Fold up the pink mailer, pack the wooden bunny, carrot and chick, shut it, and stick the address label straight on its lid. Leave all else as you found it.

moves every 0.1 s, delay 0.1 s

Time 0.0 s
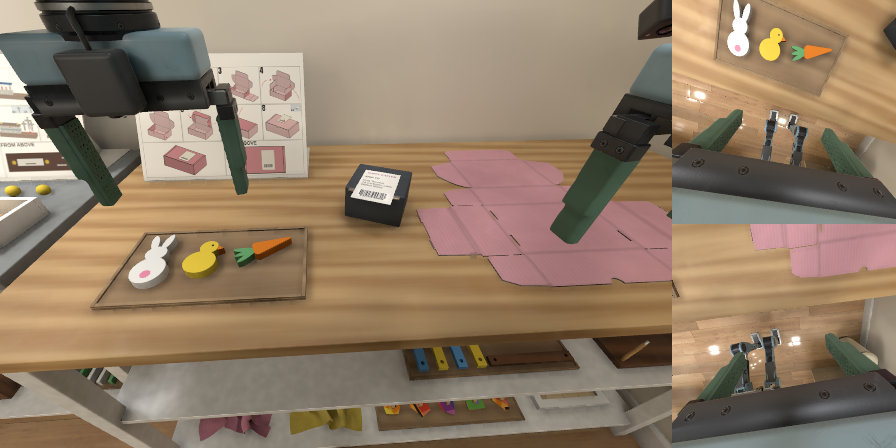C539 R562540295500600499599500516110e620487245 L461537307500600501599500517110e402503263 E491539

hold
R500498500 L500497500e500503503
R500492499e500492498 L500491499e500507508
R500484499e499484497 L501484499e501506510
R500477500501500500500e498479496 L500478500501500500500e503501510
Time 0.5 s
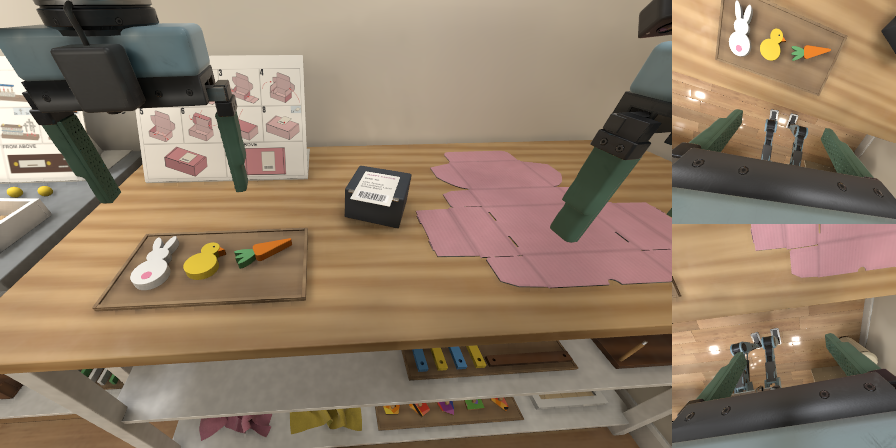C539 R562539295500600500599500516110e620487245 L461537308500600501599500516110e402508266 E491539

R500473500e497477496 L500473500e505497509
R500475499e498478497 L500475500e505494506
R500478500e498478498 L500478500e505491504
R500480500e498479499 L500480500e504489503
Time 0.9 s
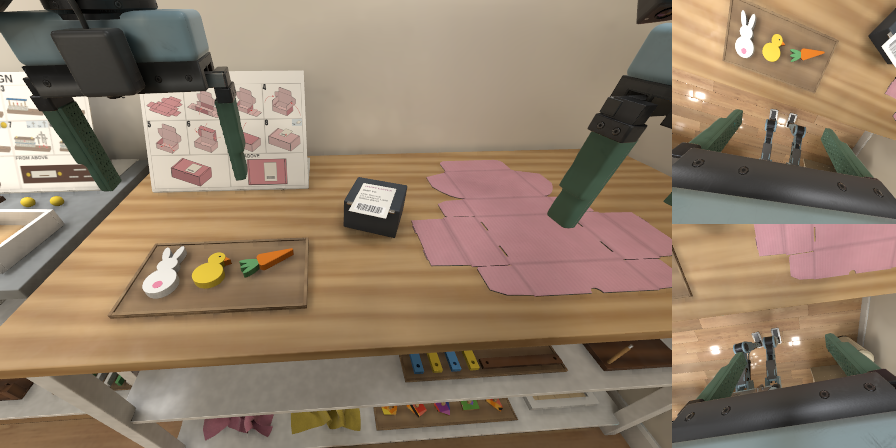C539 R562537298500600500599500516110e619486246 L461535310500600501599500517110e403514271 E491539

R500480500e498479499 L500480500e503486501
R500480500e498479498 L500480500e503483499
R500480500e498479498 L500480500e502481498
R500479501e498479499 L500480500e502480498
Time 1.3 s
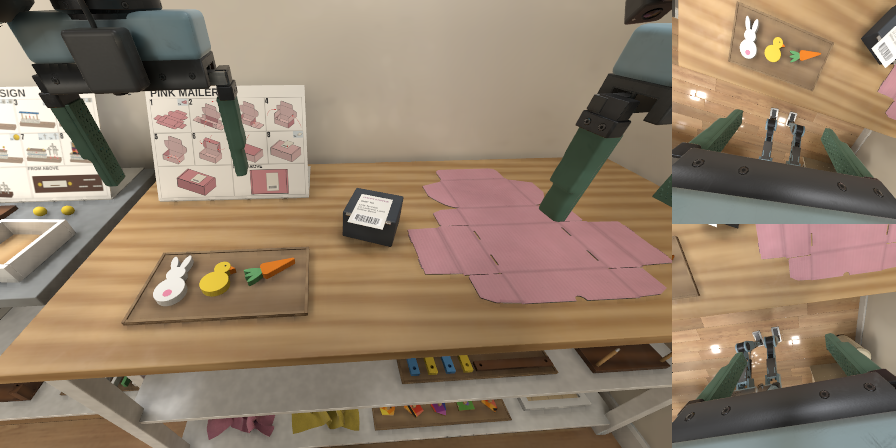C539 R562537300500600500599500516110e617486247 L460535312500600501599500517110e404516273 E491539

R500481501e499479500 L500481501e502480498
R500486501e499479501 L500487501e500482498
R500494501499500500500e500487502 L500495501499500500500e499490499
hold
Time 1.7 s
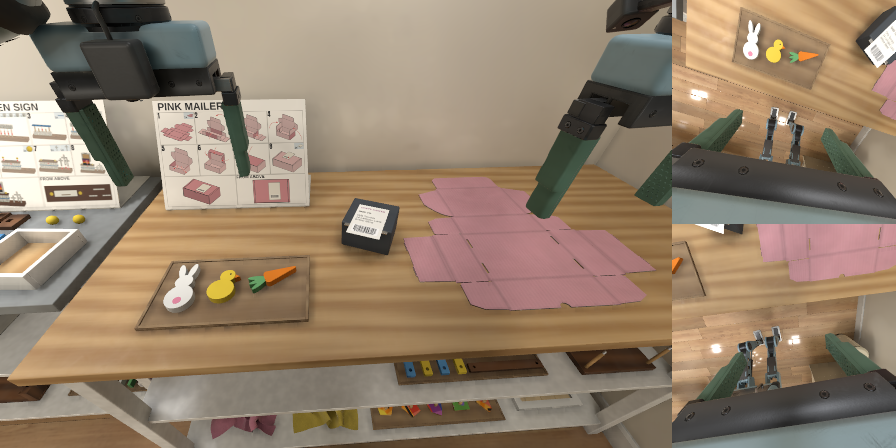C539 R561540303500600500599500516110e617487250 L460538315500600501599500517110e404518275 E491539

R500501500
hold
hold
hold
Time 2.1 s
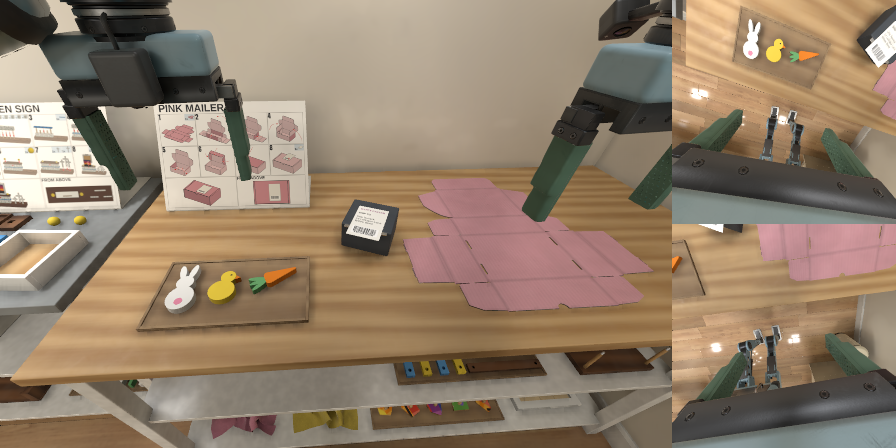C539 R561540303500600499599500516110e617487250 L460538315500600500599500517110e404518275 E491539

hold
R501500501
R503499502501499501500
R505499503502498501500
R506499505503498502500
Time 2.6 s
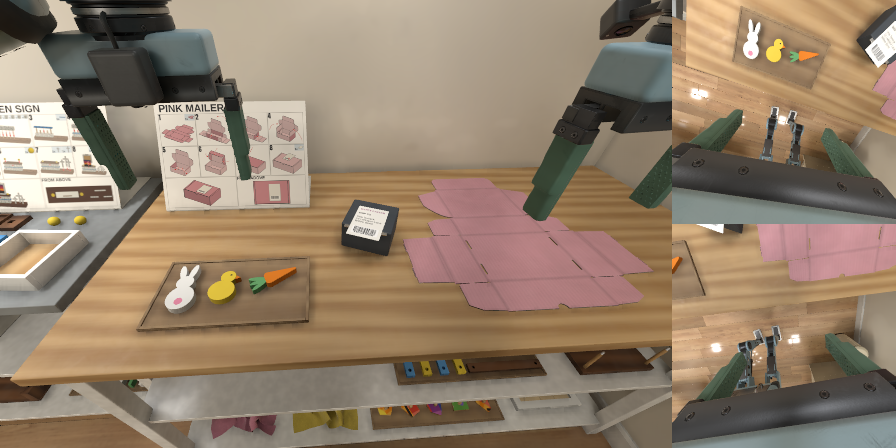C539 R562540304499600500598501517110e618488250 L460538315500600500599500517110e404518275 E491539

R508498506503498502500 L500500500
R510498507504497502500
R511498508505496502500
R513498509505496503500e512510493
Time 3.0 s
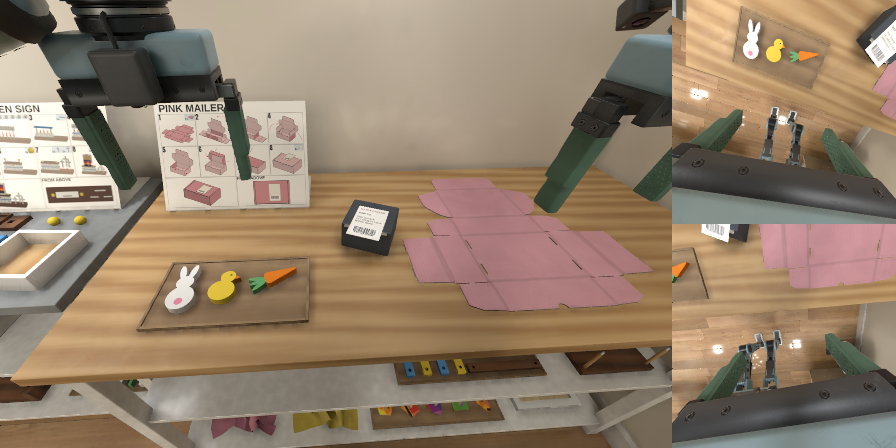C539 R566540306496600506598502521110e622491248 L460538315500600500599500517110e404518275 E491539

R515498510506495503500e513511492
R516498511507495503500
R517498511507494503500
R519499512508494503500
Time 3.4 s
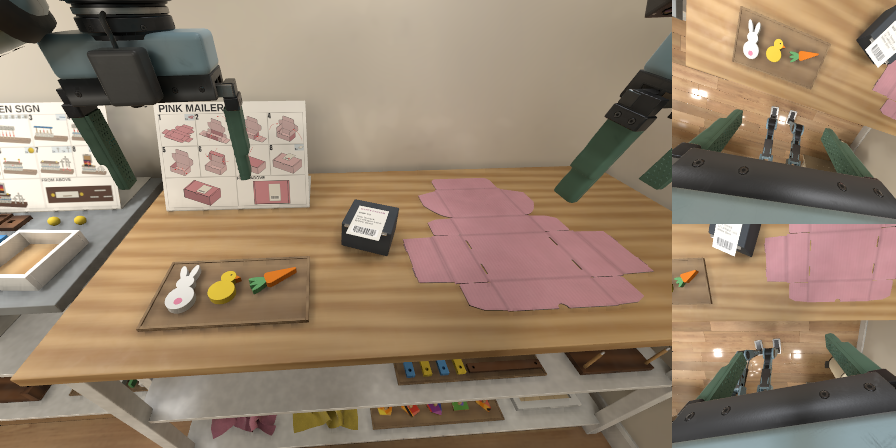C539 R572539311491599514596505529110e628498246 L460538315500600500599500517110e404518275 E491539

R520500513509493503500
R521501514509493503500e516522493
R521502515510493503500e516524493
R521503516511492503500e516528495
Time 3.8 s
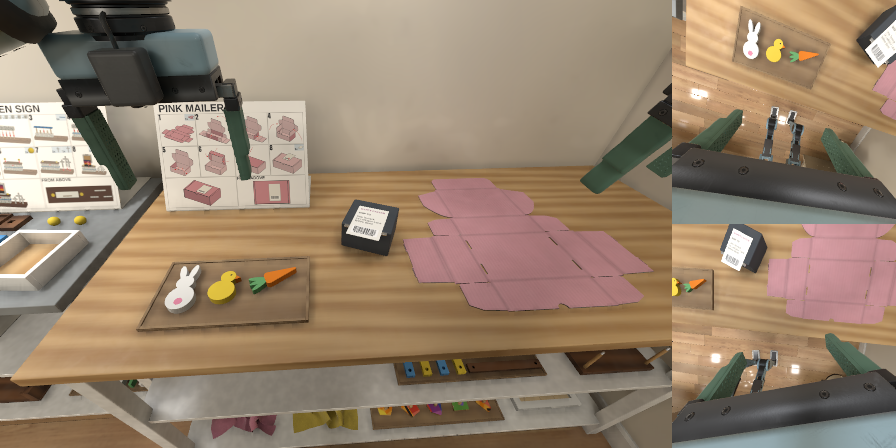C539 R581539316484595525592505539110e636508243 L460538315500600500599500517110e404518275 E491539

R522505516511491502500
R522506517511491501500
R520508518512491501500
R519509518513491500500
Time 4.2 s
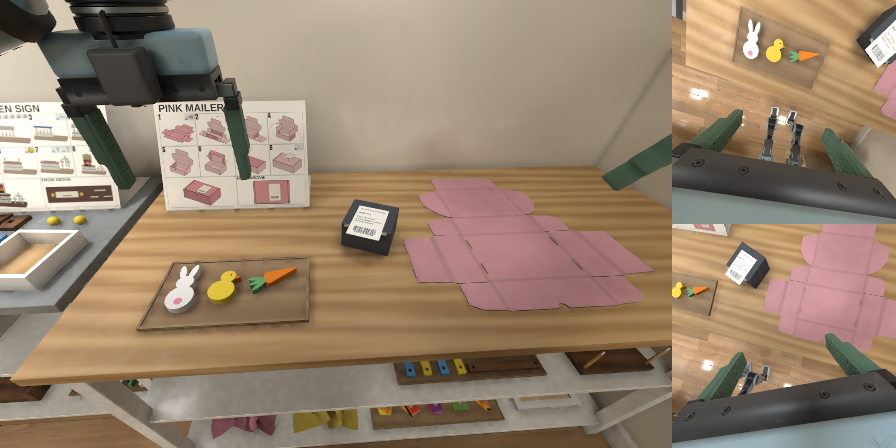C539 R590541323477589538586500552110e642522243 L460538315500600500599500517110e404518275 E491539

R517511519513491500500e509538502
R515512521513490499500
R512514522513489498500
R509515523514489498500
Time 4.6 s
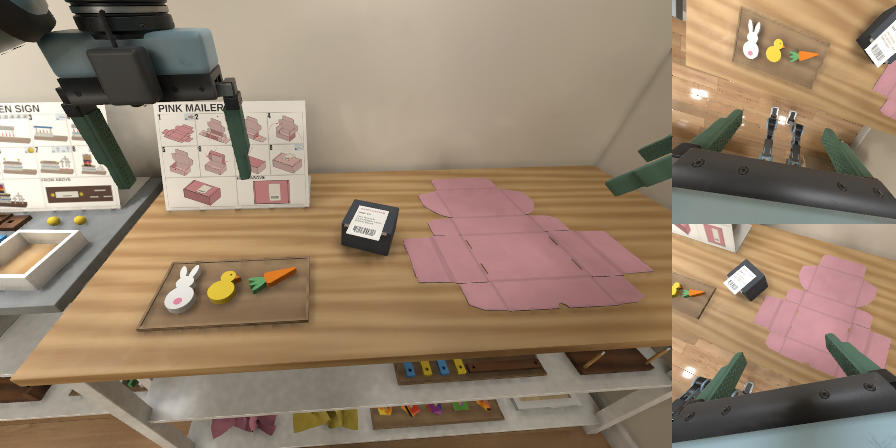C539 R596546332470581551577489563110e645539245 L460538315500600500599500517110e404518275 E491539

R506515526516489496500e498547513
R505515533519489492500e494547516
R504514540522489487500e490541520
R505510544524491482500e489533519
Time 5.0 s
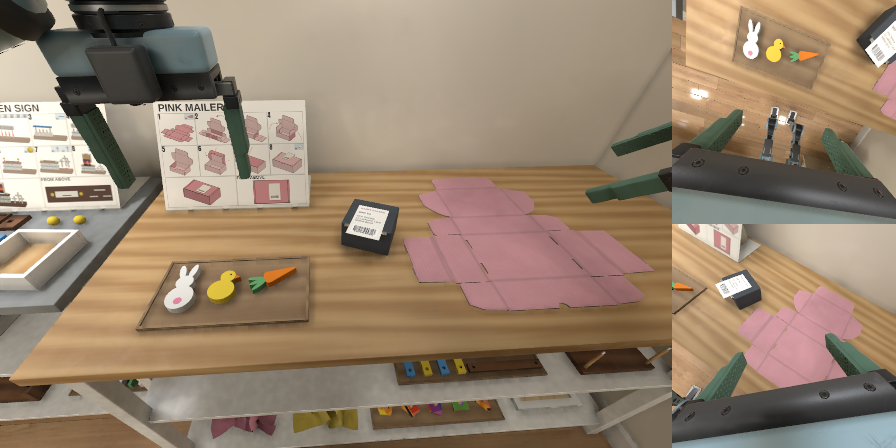C539 R599552345467569564563465570110e643558251 L460538315500600501599500517110e404518275 E491539

R505506545525492477500e489526518
R505500543525493474500e489520517
R503496541525494472500e488517517
R502492539525495470500e488514517
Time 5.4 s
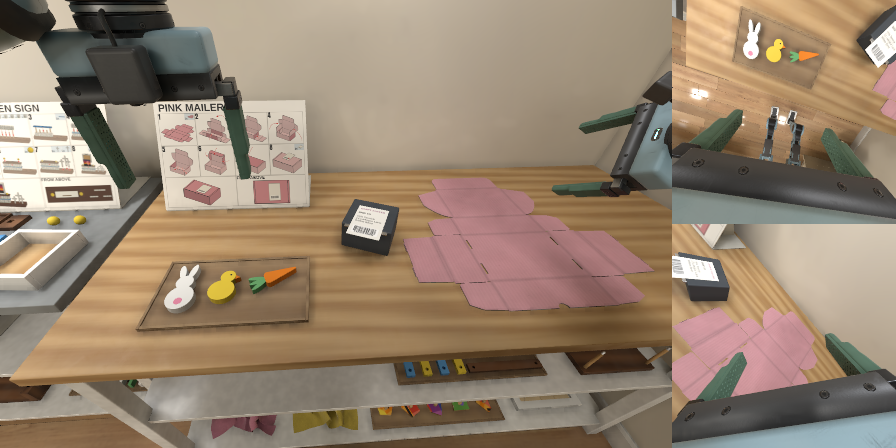C539 R601554363478552583535425556110e638568259 L460538315500600500599500517110e404518275 E491539

R500488538524496469500
R498485536523497468500
R496482534523498468500
R494481531523499468500e488505516
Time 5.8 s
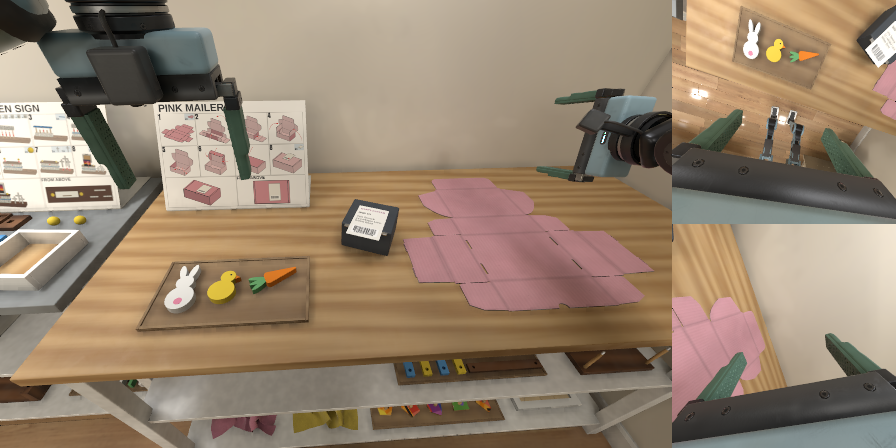C539 R600549380490527596491404526110e632572267 L460538315500600500599500517110e404518275 E491539

R491480528522499468500e489502515
R486479524521499467500e489500516
R479480521521498465500e489500516
R472481518521497464500e488500516
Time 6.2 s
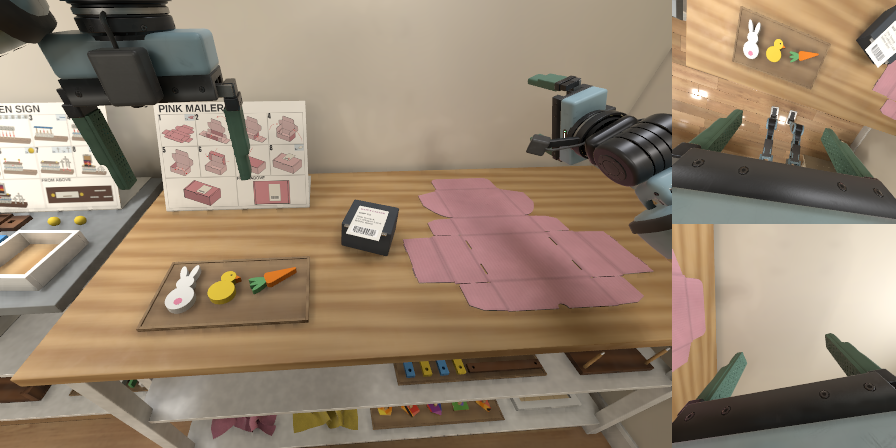C539 R594540391494499600446416496110e628572274 L460538315500600500599500517110e404518275 E491539

R466483514520497463500e487499516
R459486511519496462500e487497516
R454490509518495461500e487496516
R451496506518495460500e487495516
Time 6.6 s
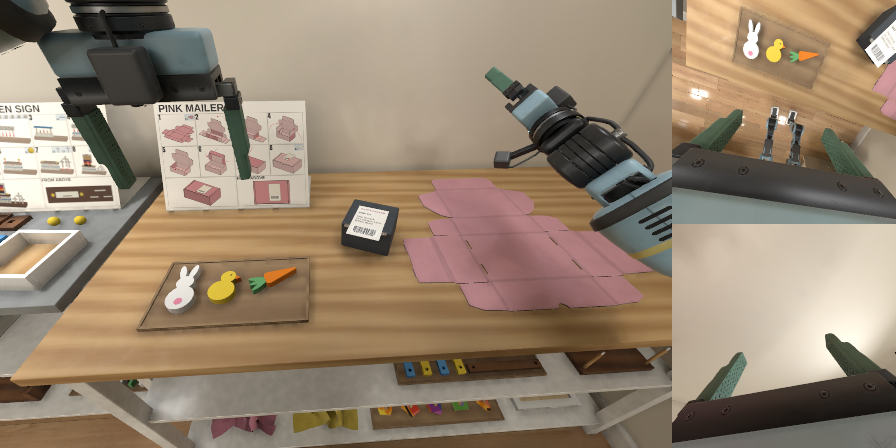C539 R578533397481476595411463473110e622571281 L460538315500600500599500517110e404518275 E491539

R448501503518494459500e488494514
R447506501517493459500e488493514
R447512500517493459500e487492514
R448519499516493459500
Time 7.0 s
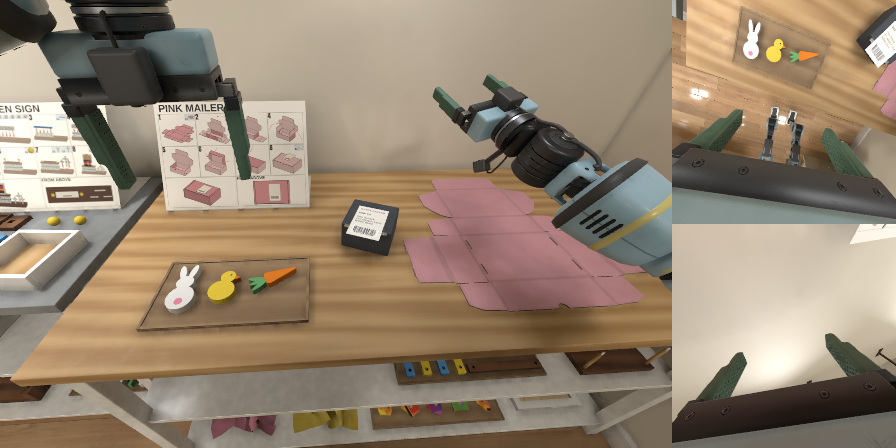C539 R556534398456471585411528463110e617568287 L460538315500600500599500517110e404518275 E491539

R451524498515492460500
R456529497515492460500
R462532497514492460500
R468535498513492460500
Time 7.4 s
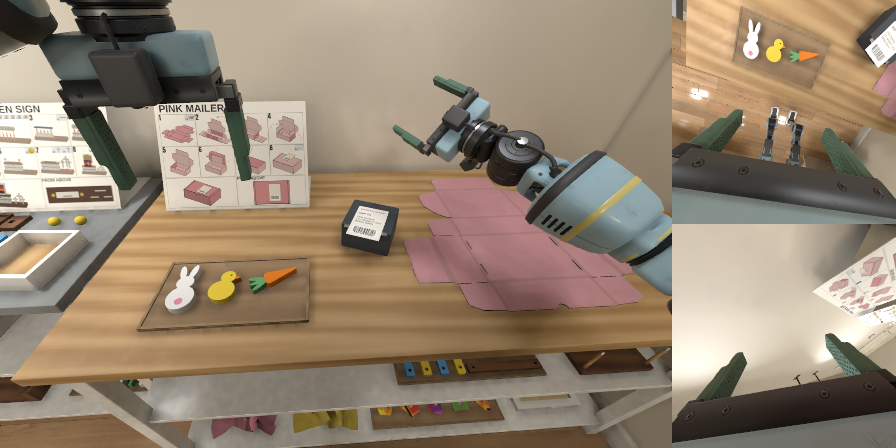C539 R535546398433487573449580468110e611565292 L460538315500600500599500517110e404518275 E491539

R475537499512493461500
R481539500512493462500
R488538502511493463500e489491509
R494537503510493464500
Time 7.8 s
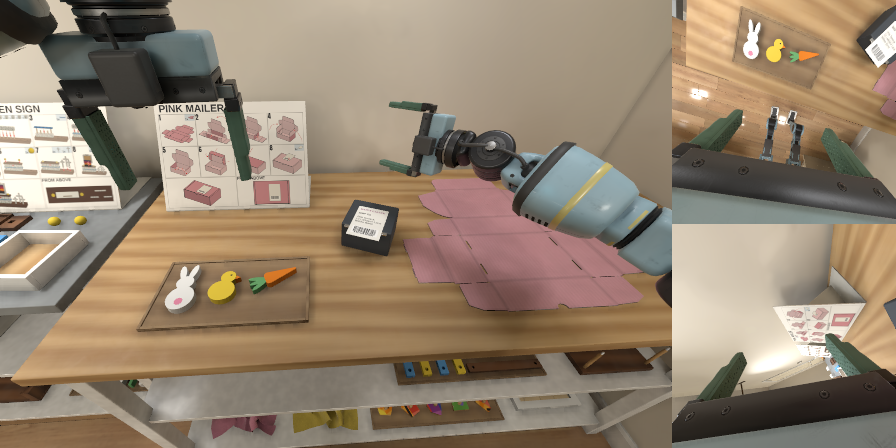C539 R525562397426515566505599484110e607559297 L460538315500600500599500517110e404518275 E491539

R500534504509494465500
R506530505508494466500
R511528506507495468500
R515525507507496469500
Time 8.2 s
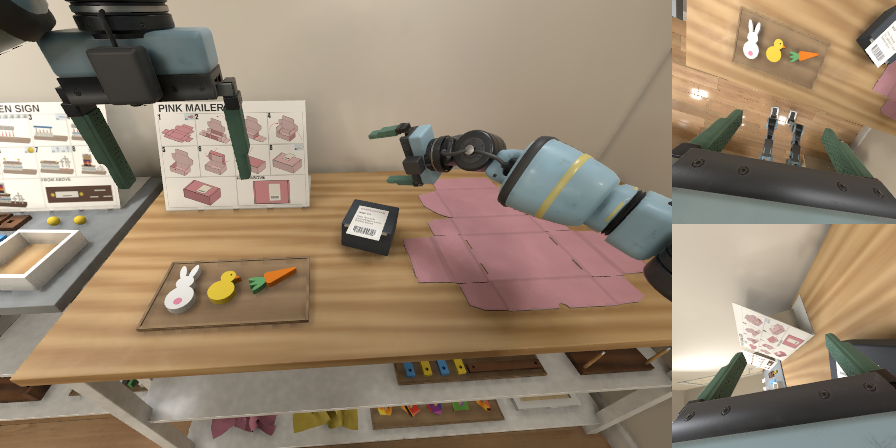C539 R526576399435542563554584500110e603554299 L460538315500600500599500517110e404518275 E491539

R518521507506496471500
R519517508505497473500
R520514508505497474500
R521510508504498476500
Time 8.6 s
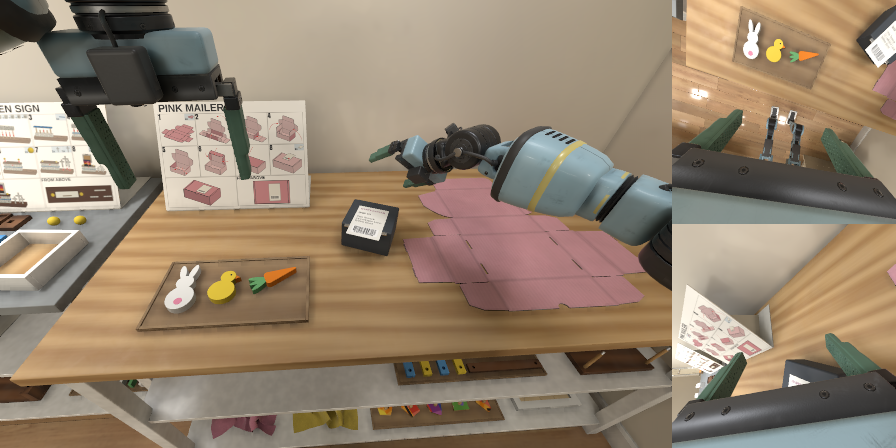C539 R534584402453560565584554510110e600550301 L460538315500600500599500517110e404518275 E491539

R521507507503499478500
R520505506503499481500
R520503506503499483500e497497501
R518501506502499484500e495498502
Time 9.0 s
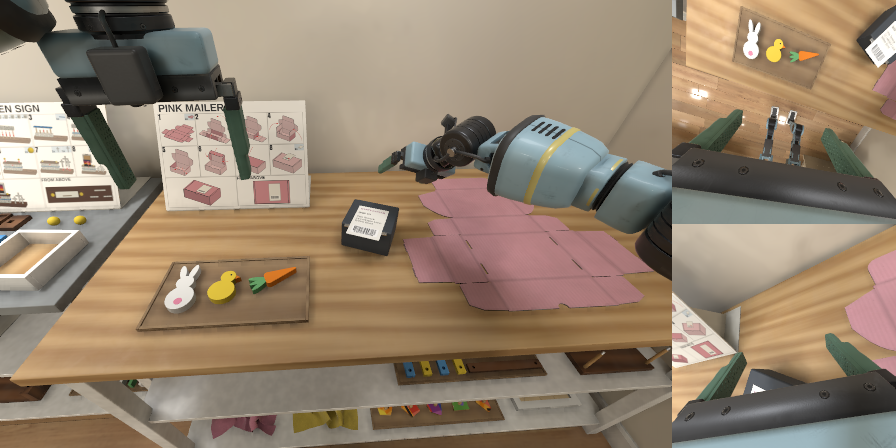C539 R543587405472568567596525515110e598547302 L460538315500600500599500517110e404518275 E491539

R515500505502500486500
R512500504502500489500
R510499503501500491500
R509498502501500493500
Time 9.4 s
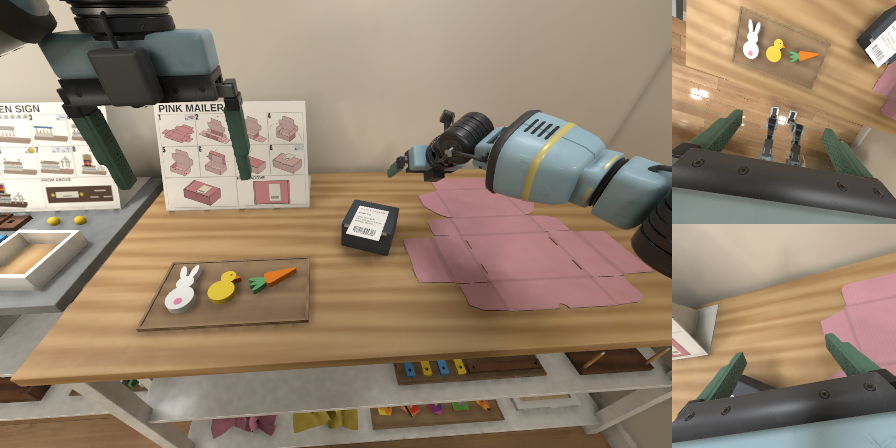C539 R549587408485571569599506516110e596545303 L460538315500600500599500517110e404518275 E491539

R506499501501500496500
R503500501
hold
R500500500
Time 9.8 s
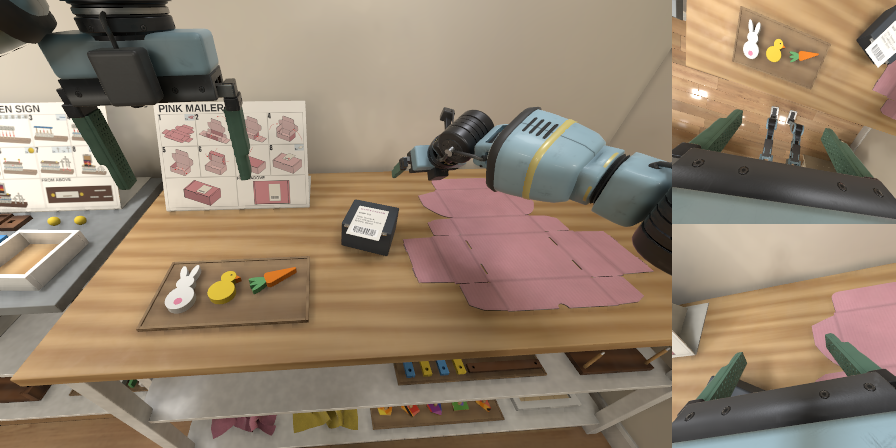C539 R551587408489571570599500516110e596545303 L460538315500600500599500517110e404518275 E491539

hold
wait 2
B499497500
B498494499
B497490498
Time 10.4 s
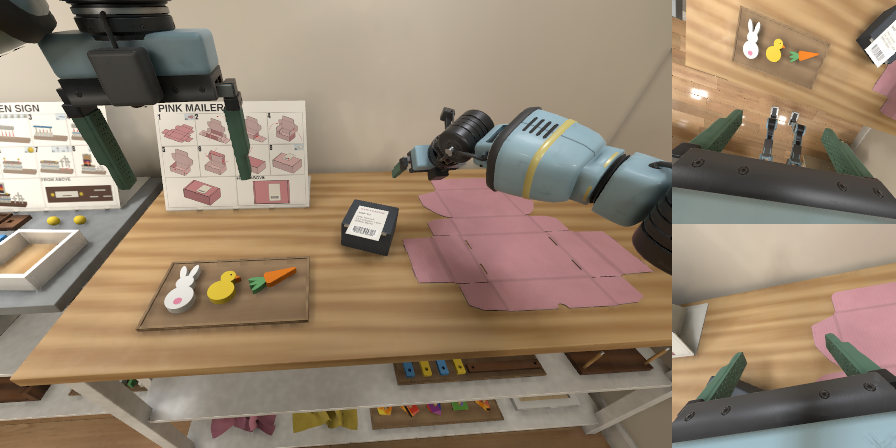C539 R551587408489571570599500516110e597545303 L460538315500600500599500517110e404518275 E491539

B497486498
B496483498
B495480497
B493476496
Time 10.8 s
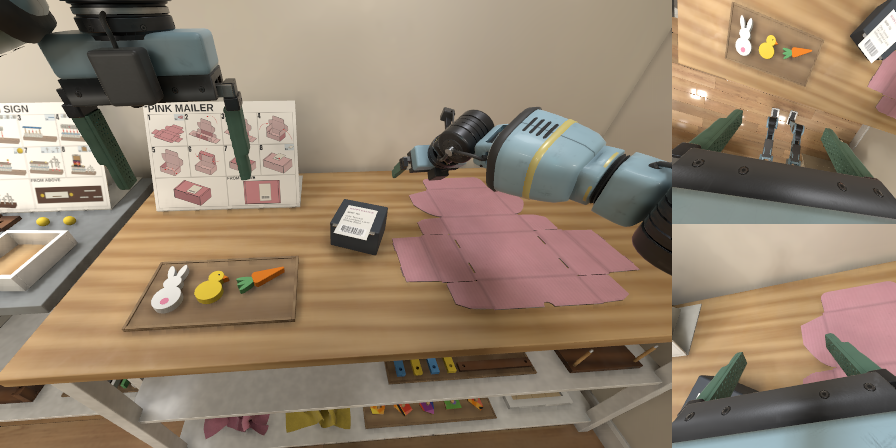C539 R551587408489571570599500516110e597545303 L460538315500600500599500517110e404518275 E491539

B493473496
B492471496
B492469495
B491467495
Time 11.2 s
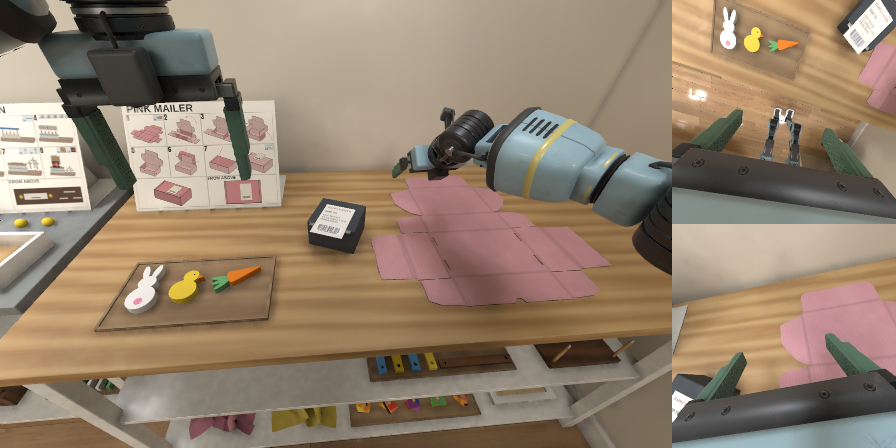C539 R551587408489571570599500516110e596545303 L460538315500600500599500517110e404518275 E491539

B490465495
B490463495
B490462494
B490461494
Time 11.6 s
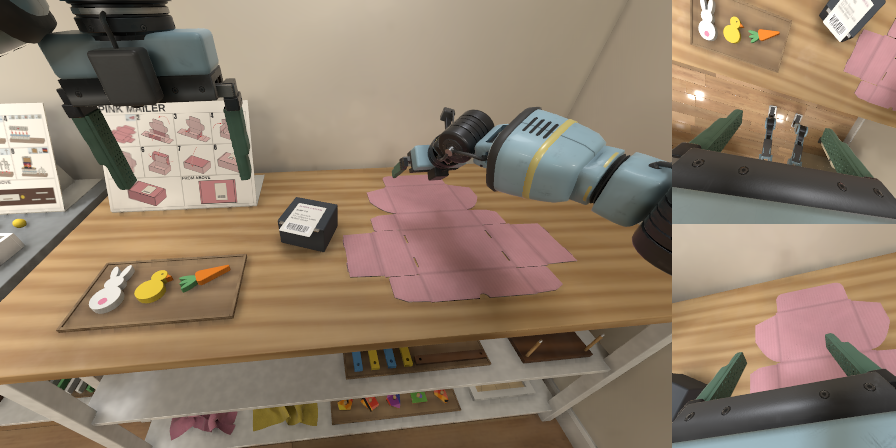C539 R551587408489571570599500516110e596545303 L460538315500600500599500517110e404518275 E491539

B489461494
B489461494
B489461494
B490461495
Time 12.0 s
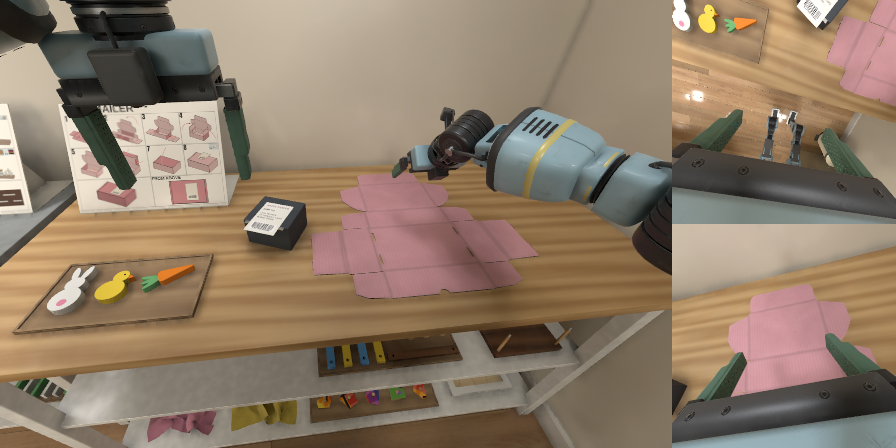C539 R551587408489571570599500516110e596545303 L460538315500600500599500517110e404518275 E491539

B490462495
B490464495
B491466494
B491467495
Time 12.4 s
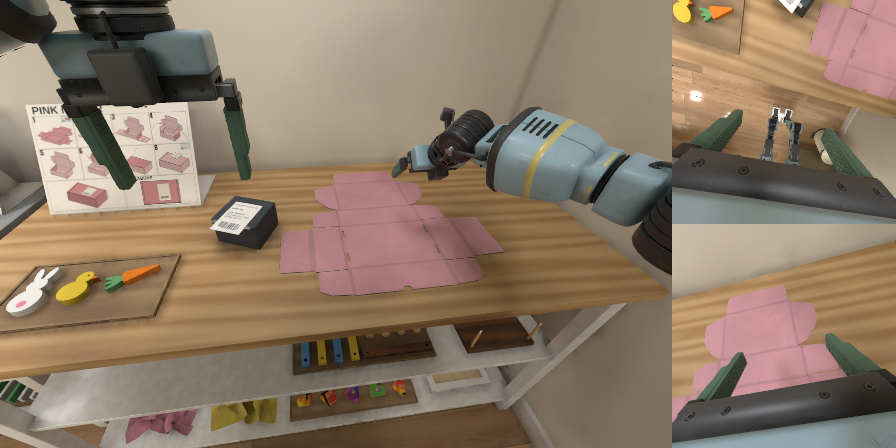C539 R551587408488571570599500516110e596545303 L460538315500600500599500517110e404518275 E491539

B492469495
B492472496
B493475496
B494478497
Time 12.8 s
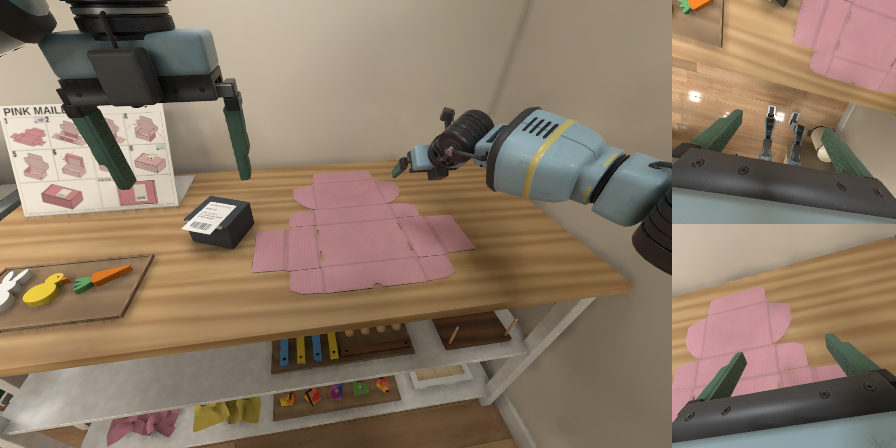C539 R551587408488571570599500516110e596545303 L460538315500600500599500517110e404518275 E491539

B495481497
B496484498
B497488498
B498491499
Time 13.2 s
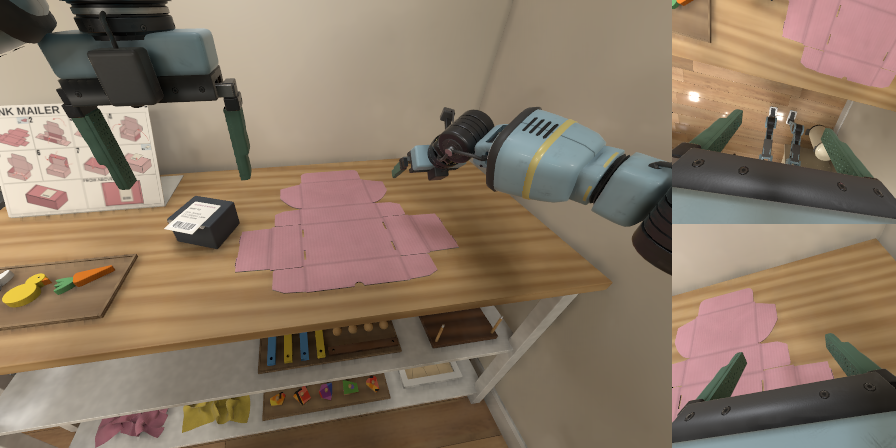C539 R551587408488571570599501516110e596545303 L460538315500600500599500517110e404518275 E491539

hold
hold
hold
hold
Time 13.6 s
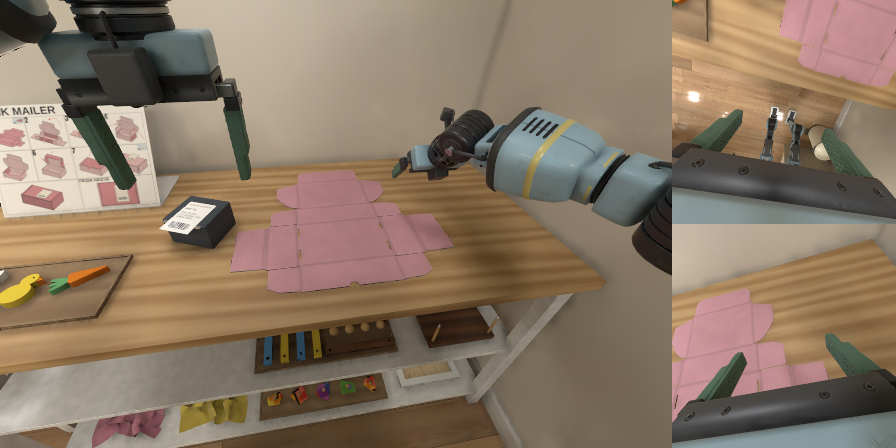C539 R551587408489571570599500516110e596545303 L460538315500600500599500517110e404518275 E491539

hold
hold
E504504
E519516
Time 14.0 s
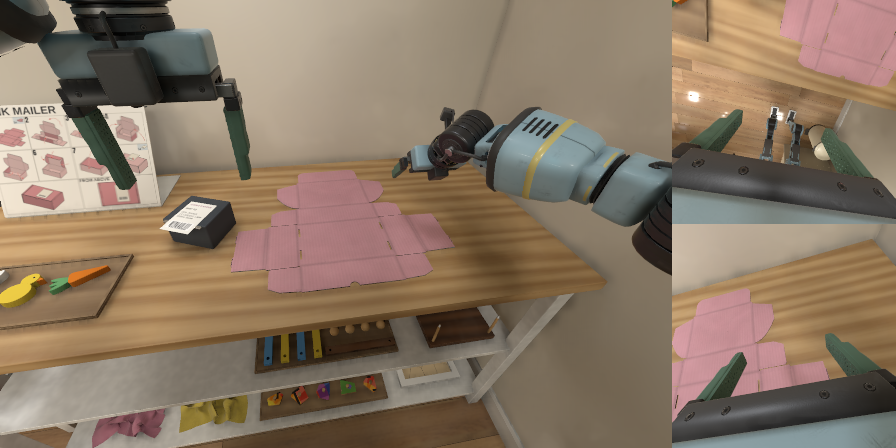C539 R552587408489571570599500516110e596545303 L460538316500600500599500516110e404518275 E491539

E535530
E540534
E529525
hold
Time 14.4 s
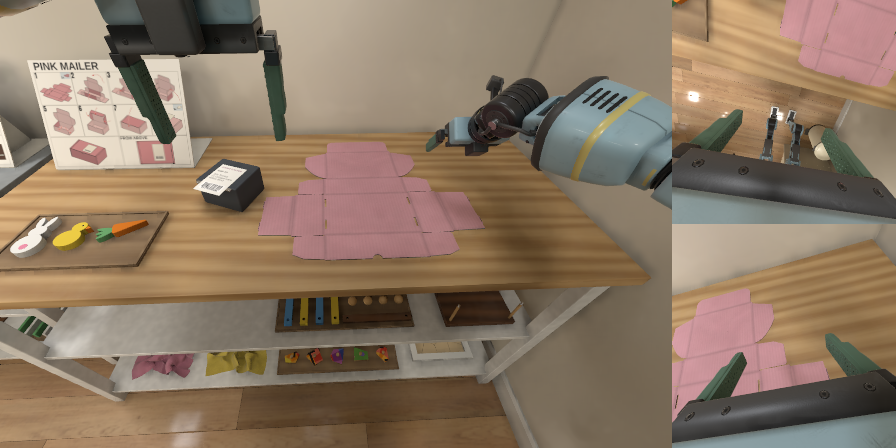C546 R576584400499571571600500501110e606542289 L473536321500600500600500502110e412516290 E499546

hold
hold
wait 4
L500500501
L501501504501500500500
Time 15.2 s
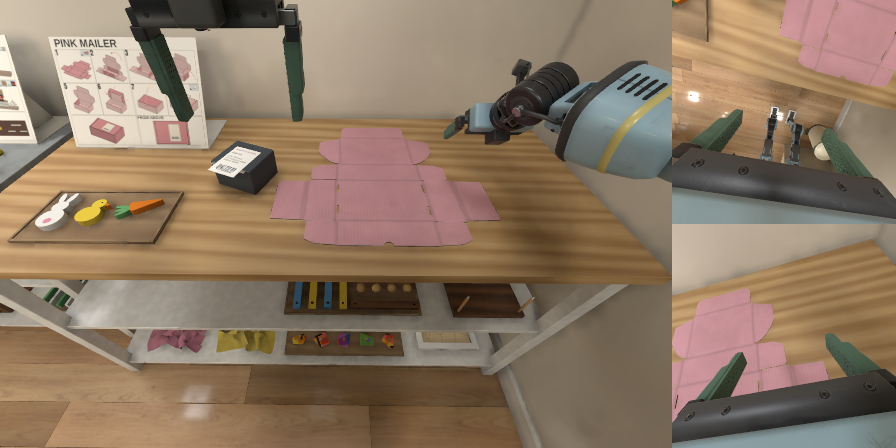C547 R580584399500571571600500500110e607542287 L474535322500600500600500500110e413515292 E500547

L502502507503500499500
L502503510504500499500
L502504513505500499500
L503505517506500499500
